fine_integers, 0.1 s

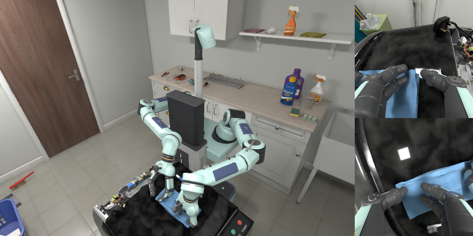R -580 -356 982, 1 19 -98, 31 93 18, 30, tips 0 -27 177, 15 25 178, -15 26 178. L -605 -191 1012, -61 -16 -78, -19 98 -5, 30, tips 0 27 176, 15 -25 178, -15 -26 178. Camera -961 -733 1869, 59 60 -54, 69 -73 -6
-58044,-35620,98177,-4960,-30676,-2920,3015,0,-2715,17668,1517,2532,17802,-1517,2568,17807,-60495,-19114,101214,2171,-24558,1431,3027,0,2723,17634,1517,-2512,17811,-1517,-2596,17778

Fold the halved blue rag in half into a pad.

-58038,-35629,97961,-4940,-30691,-2946,3274,0,-2825,17757,1517,2518,17807,-1517,2540,17836,-59990,-19271,102792,2440,-24542,1353,3046,0,2729,17708,1517,-2518,17796,-1517,-2539,17774
